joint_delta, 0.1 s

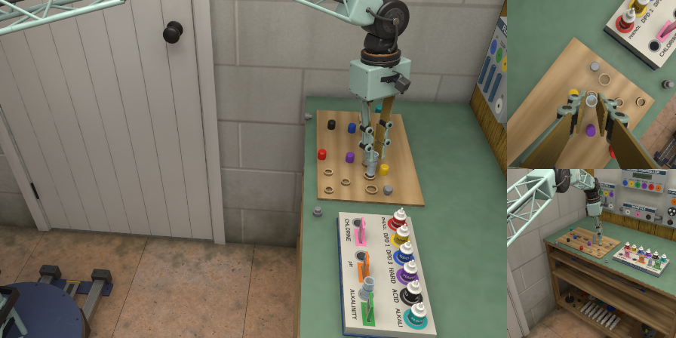R joints -19 74 40 -11 64 83, 1086 305 96, 9 -15 -99, -86 -51 0, 21. Torso joints 221. Camera 887 -667 821, -9 76 -64, 99 11 0

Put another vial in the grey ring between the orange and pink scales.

R504477510502515493497
